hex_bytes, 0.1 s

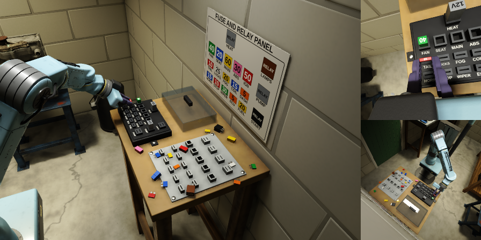R -207 599 866, 67 68 29, 40 0 -91, 17. Base. Camera 1509, 0 63 78, 100 0 0

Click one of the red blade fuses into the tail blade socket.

7F280180E800800800FFF800800800
